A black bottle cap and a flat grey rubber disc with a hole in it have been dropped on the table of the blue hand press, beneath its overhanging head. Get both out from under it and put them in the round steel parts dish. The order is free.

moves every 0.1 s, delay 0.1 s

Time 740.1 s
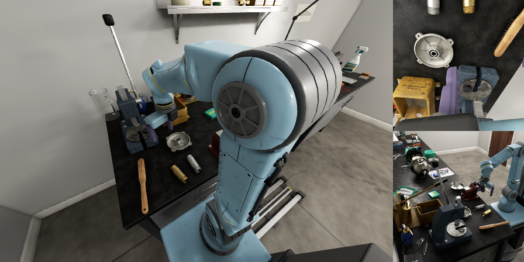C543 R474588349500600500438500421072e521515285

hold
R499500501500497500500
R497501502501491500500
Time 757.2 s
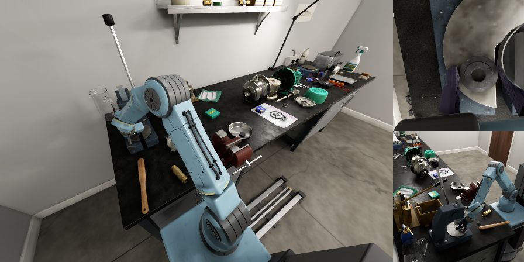C543 R406633381467588535580506560044e482540331

R502500499
R505495495
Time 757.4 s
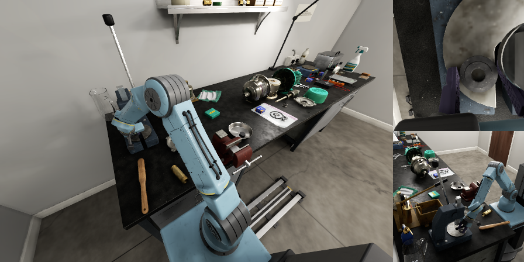C543 R406633381467588535580506560044e482540331

R508490490
R510488486
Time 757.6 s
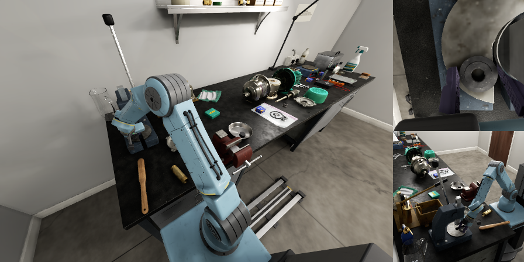C543 R407632379468588535580506560044e482539330

R511491486
R507495491
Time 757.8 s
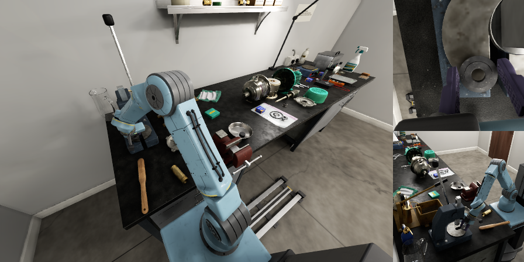C543 R409629376468588535580506560044e484537327

hold
hold
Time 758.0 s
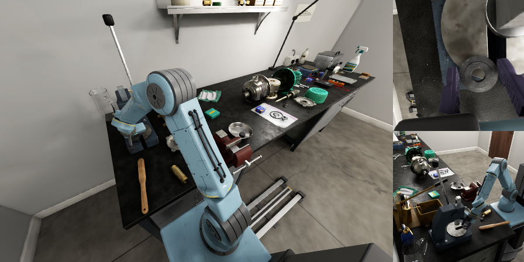C543 R410628375468588535580506560044e486535326

hold
hold
R504493495500501498500
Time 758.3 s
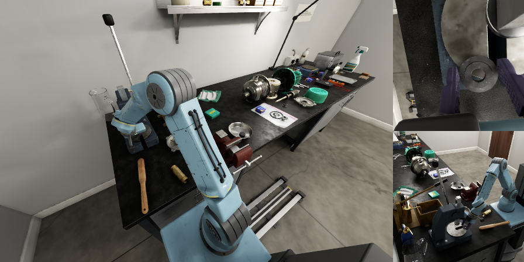C543 R410628375468588535580506560044e486535325

R509484490499501497500
R519475486498501496500
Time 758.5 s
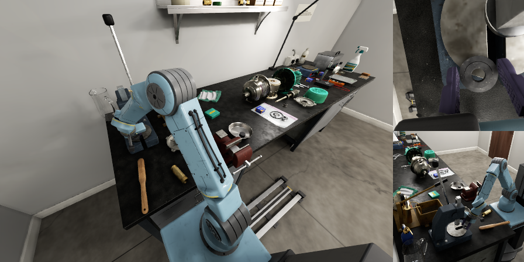C543 R411628374469588535580505560044e486534324

R530472487498502494500
R541478493499502495500
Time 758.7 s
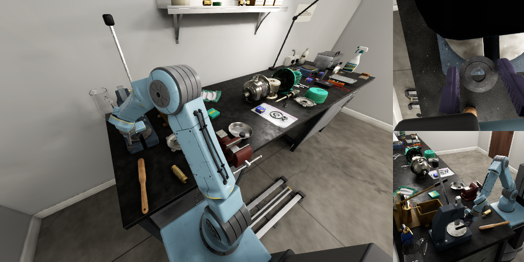C543 R415622371472590534581503559044e490531322

R548486501499502497500
R552494510499503498500
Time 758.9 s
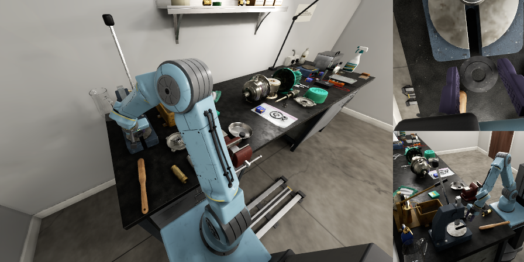C543 R423617369476591534582501558044e497527318

R550498512499503499500e530491494
R550500513499502500500
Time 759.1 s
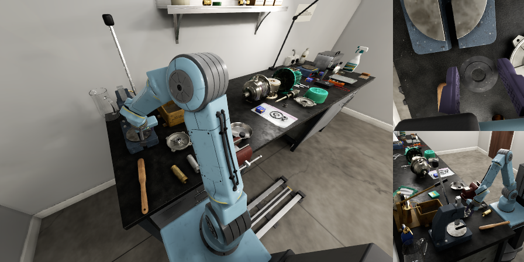C543 R434615371478591534583500556044e503524315

R552500514499502500500
R550500513499503499500
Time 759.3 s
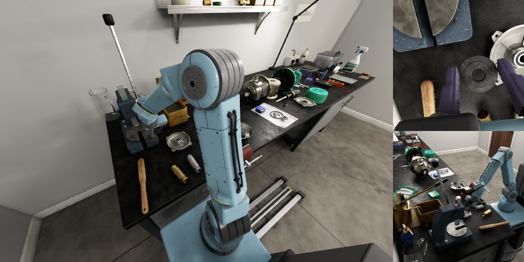C543 R446615374478592533584500554044e510522314

R550500513499503499500
R550499514499503500500
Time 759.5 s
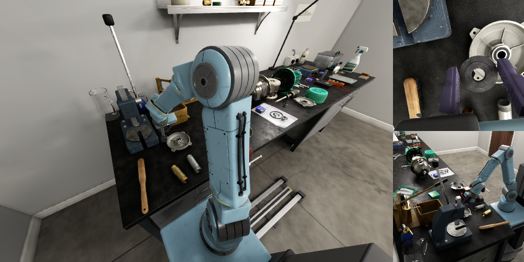C543 R457615377479592533585500553044e515521312

R551499514500503500500
R550500513500502499500
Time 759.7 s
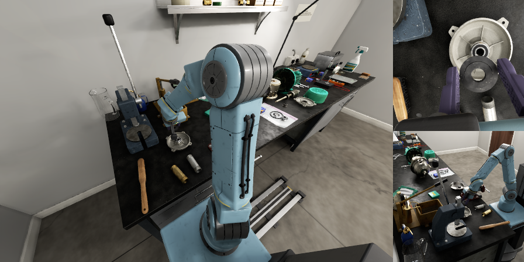C543 R468615380480592533586501551044e519520310

R550499513499502499500
R550499514499503499500
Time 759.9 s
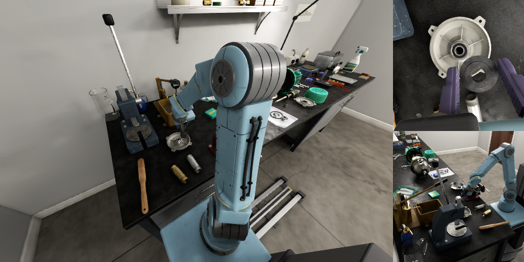C543 R479614383481592534587500549044e523519309

R551499514500503500500
R551500514500503500500e521501502
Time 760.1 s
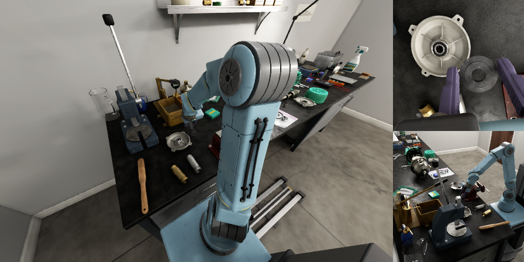C543 R490614386482593533588500547044e526519308

R551500514499503499500
R551500514
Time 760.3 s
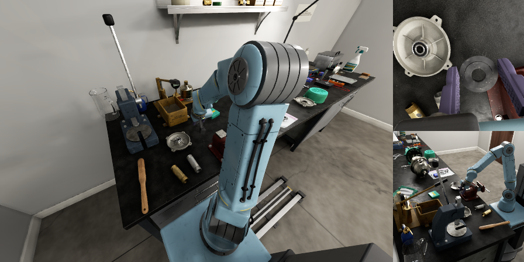C543 R501614390482592534589500545044e531519308

R550499514500502500500
R551500514500503500500
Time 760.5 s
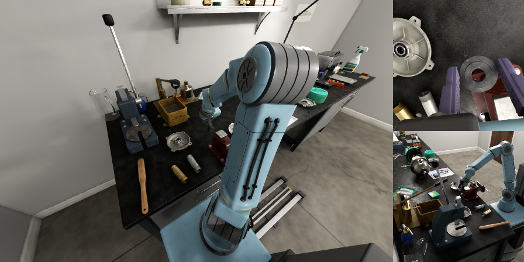C543 R512614393484593533590500544044e535520309

R550502513499503499500
R550505513499503499500
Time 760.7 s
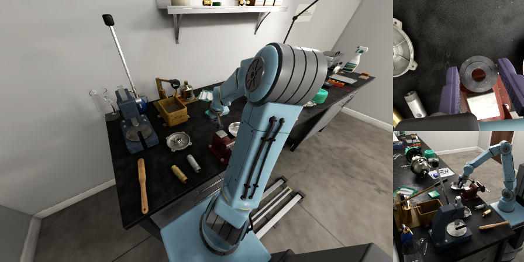C543 R523614396484593534591500542044e539521311

R549508514500503500500
R549513514500503500500
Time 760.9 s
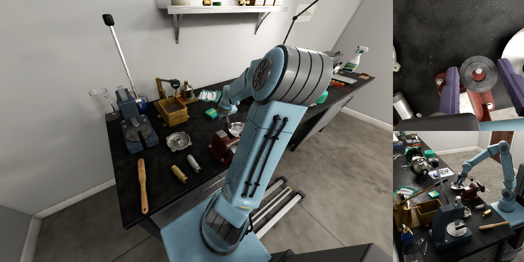C543 R534615399485593533592500540044e544522313

R546518513500502500500
R543523512500502500500
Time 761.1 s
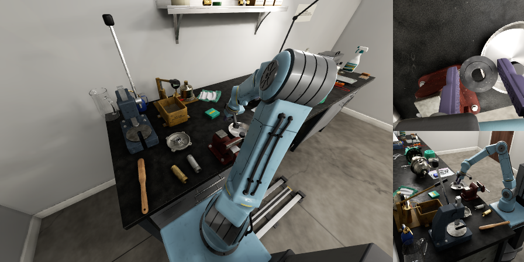C543 R545618402486593533592500538044e550525316

R538525511501502500500
R528521508501502500500
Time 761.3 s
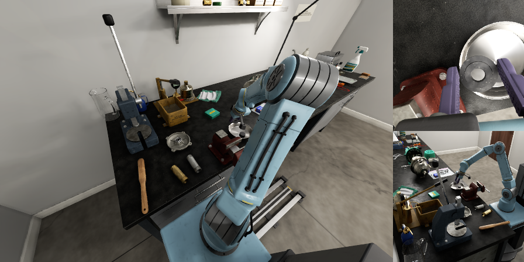C543 R555623404486593533593501537044e556528320

R519514505
R509506502
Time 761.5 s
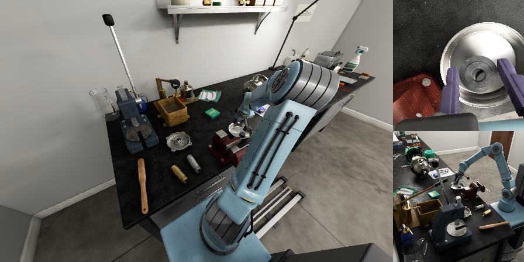C543 R562628406486593534593501536044e561532323

hold
R500500500
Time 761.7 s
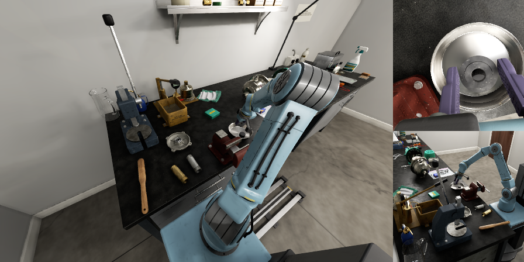C543 R564629407487593534594501535044e562533324

hold
R500502500
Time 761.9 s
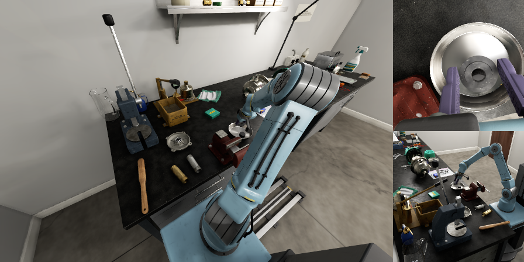C543 R564630407487593534594500535044e563533324

R499509502501500500500
R498519504502500500500
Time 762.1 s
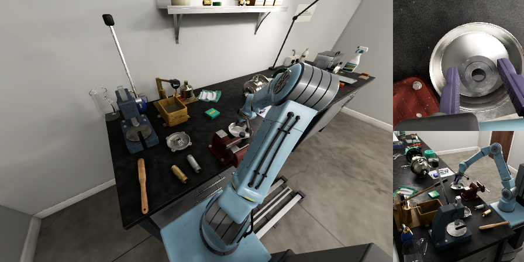C543 R564630407487593535594500535044e563533324

R498528506502500501500
R498531507503500501500
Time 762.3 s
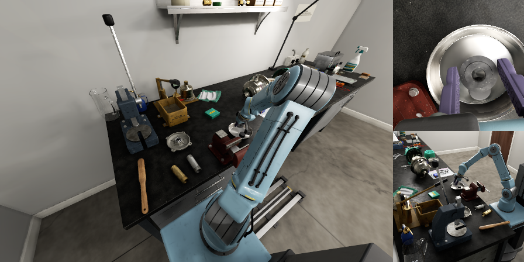C543 R564635408487592536594500535044e564534326

R498526505
R498518502
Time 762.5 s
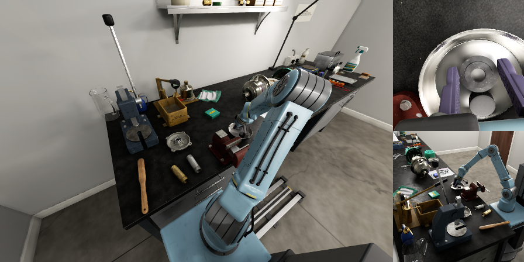C543 R563642409486591538593500536044e566538330

R499508501
hold
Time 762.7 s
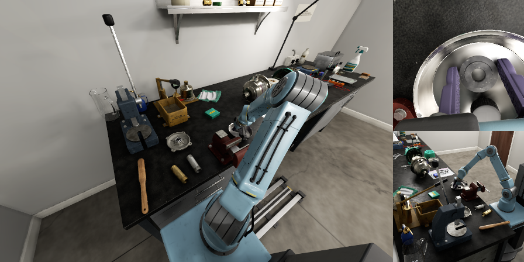C543 R563645410486591538594500535044e568540332

hold
R501501500500500500509
hold
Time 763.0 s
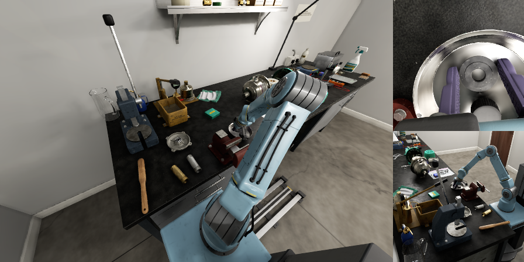C543 R563645410486591538594500535044e568540332

hold
hold
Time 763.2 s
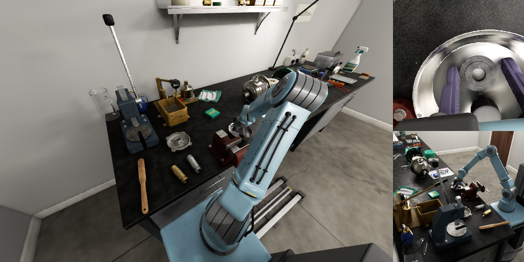C543 R563645410486591538594500535053e568540332

hold
hold
R500492499500500500519
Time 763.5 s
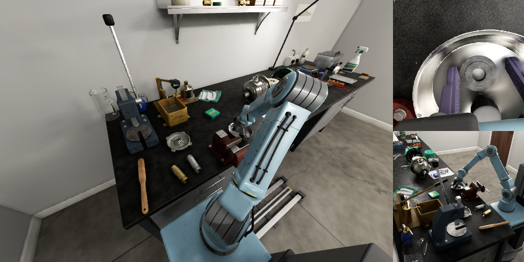C543 R563645410486591538594500535053e568540332

R500480497
R502466490499500500500
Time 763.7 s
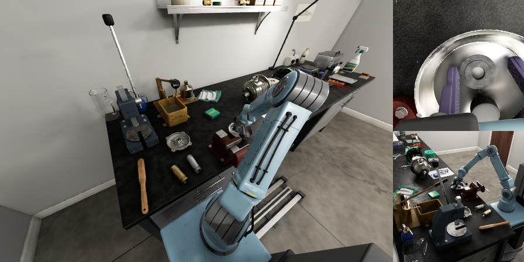C543 R563643409486591538594500535061e567540331

R505459483e492479469
R509458474498500499500e491477463
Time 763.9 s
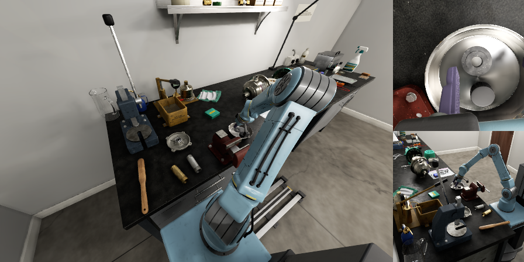C543 R563635407486592538594500535072e566536327

R512460468497500499500
R513463466497500499500
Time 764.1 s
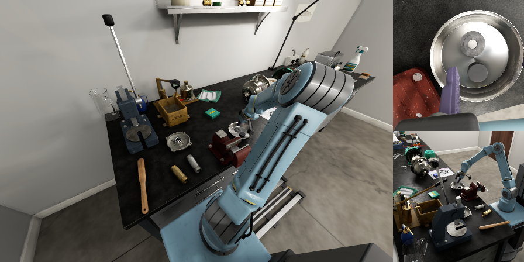C543 R566625401487592536594500535072e564531319

R513466468497500499500
R510473475497500499500
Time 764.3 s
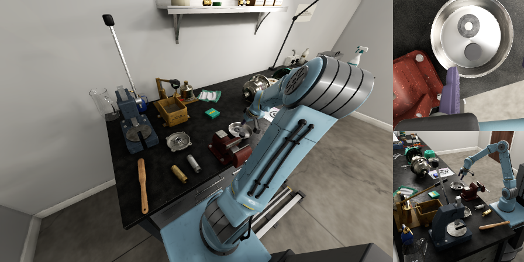C543 R569617393488593534594500535072e560526310

R506482484
R503491493
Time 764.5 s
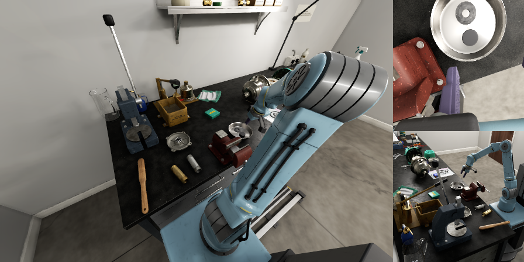C543 R571612389488594533594500535072e557523305

hold
R500501500
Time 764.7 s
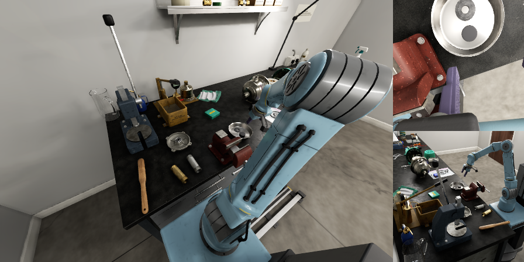C543 R571610387488594533594500535072e555522303

hold
hold
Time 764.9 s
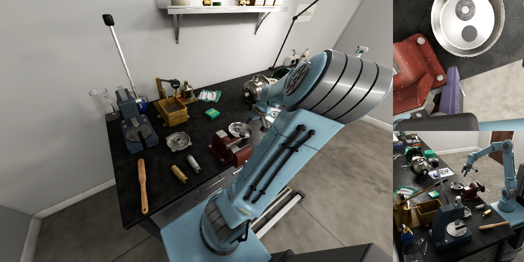C543 R571611387488594532594500535072e555522302

hold
hold
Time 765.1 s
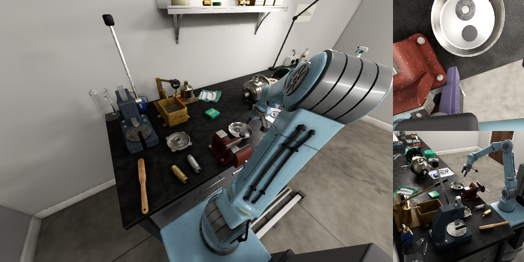C543 R571611387488594532594500535072e555522302

hold
hold
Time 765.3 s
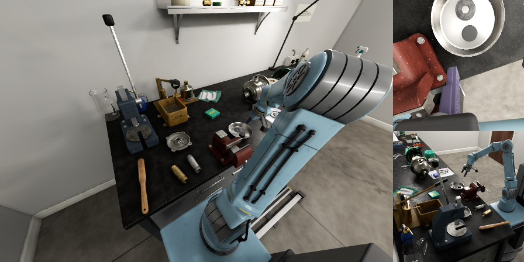C543 R571611387488594532594500535072e555522303

hold
hold
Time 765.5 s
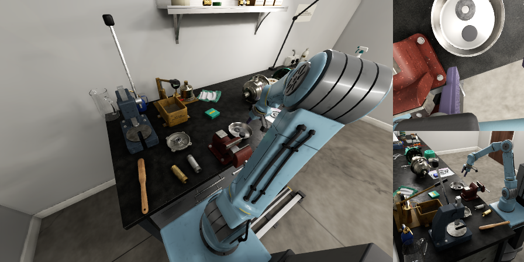C543 R571611387488594532594500535072e555522303

done
